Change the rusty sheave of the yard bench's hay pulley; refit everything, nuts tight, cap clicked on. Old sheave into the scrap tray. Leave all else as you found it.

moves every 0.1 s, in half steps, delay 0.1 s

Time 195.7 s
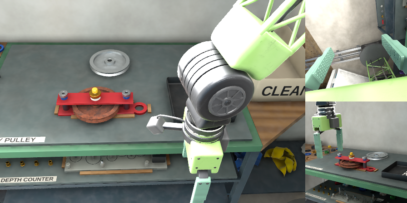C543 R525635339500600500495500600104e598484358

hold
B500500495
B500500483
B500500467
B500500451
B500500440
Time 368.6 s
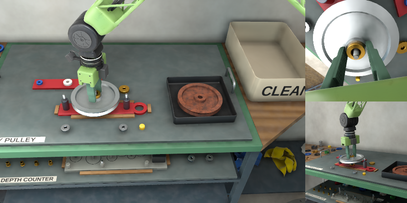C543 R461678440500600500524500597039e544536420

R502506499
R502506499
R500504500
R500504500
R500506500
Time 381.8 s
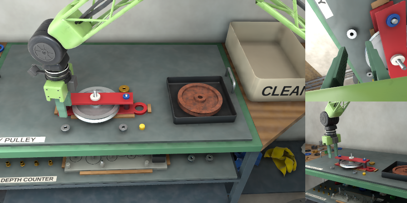C543 R441679417501600500510500600038e533549405

R497566495500504500500
R500542500
R500526500
R500512500
R500506500
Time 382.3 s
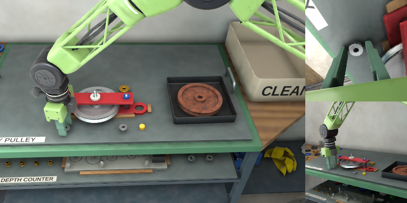C543 R440692416501600500512500599038e529556405

hold
hold
hold
R500500500501500502462
hold
R500500500500500500500
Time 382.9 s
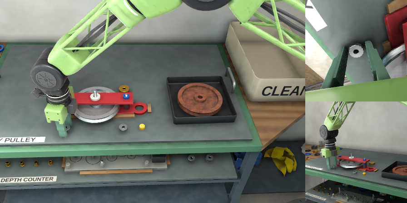C543 R440693416500600500512500599030e529556405

R500500500
hold
hold
hold
hold
R500488500500492500500
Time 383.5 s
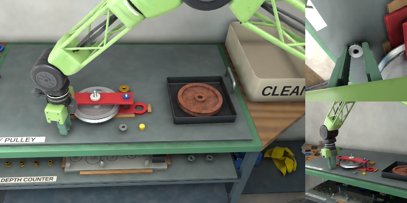C543 R440693416500600500512500599025e529556405

R500472500500482500500
R499454503500464500500
R499442507500444500500
R500432516500434500500
R495428525500428500500
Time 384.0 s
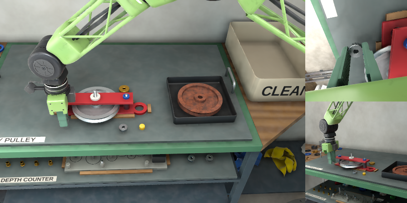C543 R440680418500600500473500596025e533549406

R494440535500426500500
R493456542500426500500
R492472552500426500500
R490486558500424500500
R489504556500426500500
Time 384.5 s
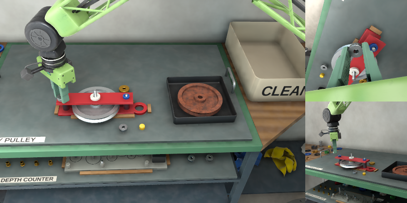C543 R438669430500600500417500556025e536547413

R492512549502428499500
R495516532502434499500
R496518518500440500500
R498510510501460502500
hold
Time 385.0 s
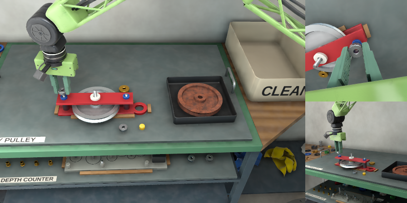C543 R436673438500600500400500504025e534551418

R502498499500498500500
hold
R500500500
R500502500
hold
R500504500
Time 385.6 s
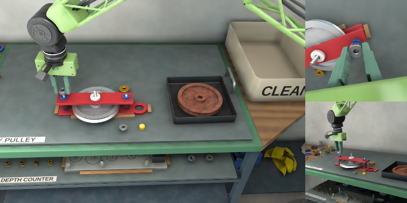C543 R437673438500600500400500503025e534551418

R500508500
R500510500
R500510500
hold
hold
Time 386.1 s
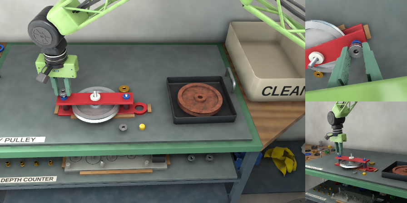C543 R437675438500600500400500503025e534552418

hold
hold
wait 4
R501500502500534500500
R502500504500568500500
R502500504500580500500
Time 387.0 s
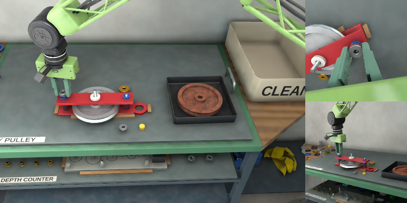C543 R437675438500600500404500527025e534552418

R501500502500582500500
R503500501500584500500
R503500501500584500500
R503500501500582500500
R503500501500582500500
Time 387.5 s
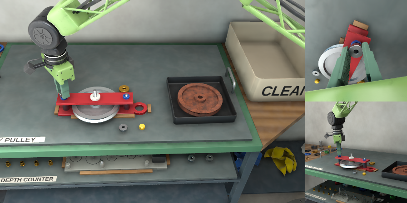C543 R437675438500600500449500586025e534552418

R503500501500582500500
R503500501500582500500
R503500501500584500500
R503500501500584500500
R503500501500582500500
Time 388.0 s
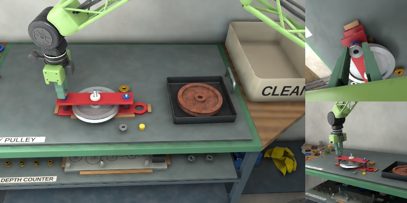C543 R437675438500600500523500597025e534552418

R503500501500582500500
R503500501500582500500
R503500501500582500500
R501500502500584500500
R500500500500584500500
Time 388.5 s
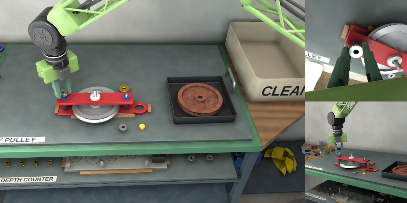C543 R437675438500600500584500554025e534552418

R500500500500582500500
R500500500500582500500
R501500502500582500500
R501500502500582500500
R500500500500582500500
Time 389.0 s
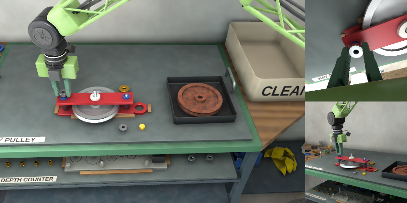C543 R437675438500600500598500480025e534552418

R500500500500582500500
R500500500500582500500
R499502503500582500500
R499502503500580500500
R499502503500580500500
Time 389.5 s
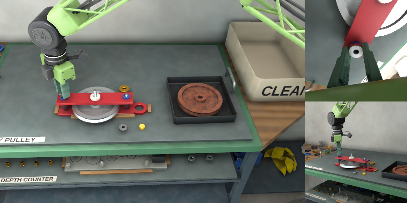C543 R437675438500600500557500418025e533552418

R498502501500582500500
R499502503500576500500
R499502503500548500500
hold
hold
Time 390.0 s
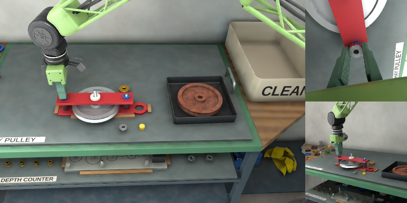C543 R437675438500600500508500400025e533552418

hold
R500500500500500500500
hold
hold
hold
R500500500
hold
hold
hold
R500500500500500500511
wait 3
